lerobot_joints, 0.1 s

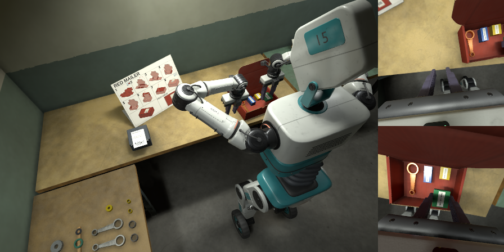R joints 108 29 -118 101 -77 69 -116, 450 -131 894, -1 -1 -100, 3 -100 1, 50. L joints 119 41 -116 128 -87 71 -96, 383 151 947, 17 0 -99, 1 -100 0, 33. Torso joints 355. Base. Camera -308 573 1895, 58 -15 -80, -34 -94 -7
{"right_j1.pos": 108.4, "right_j2.pos": 29.2, "right_j3.pos": -118.4, "right_j4.pos": 101.3, "right_j5.pos": -76.8, "right_j6.pos": 69.3, "right_j7.pos": -116.5, "right_grip.pos": 39, "left_j1.pos": 118.5, "left_j2.pos": 41.0, "left_j3.pos": -116.0, "left_j4.pos": 127.8, "left_j5.pos": -86.5, "left_j6.pos": 70.8, "left_j7.pos": -96.5, "left_grip.pos": 26, "t1.pos": 354.7, "forward.pos": 0.0, "left.pos": 0.0, "turn_left.pos": 0.0}

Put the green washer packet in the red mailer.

{"right_j1.pos": 105.0, "right_j2.pos": 28.5, "right_j3.pos": -120.6, "right_j4.pos": 100.8, "right_j5.pos": -80.5, "right_j6.pos": 65.4, "right_j7.pos": -115.4, "right_grip.pos": 35, "left_j1.pos": 121.2, "left_j2.pos": 49.9, "left_j3.pos": -117.8, "left_j4.pos": 132.7, "left_j5.pos": -85.7, "left_j6.pos": 73.2, "left_j7.pos": -101.2, "left_grip.pos": 26, "t1.pos": 354.1, "forward.pos": -0.2, "left.pos": 0.0, "turn_left.pos": 0.0}
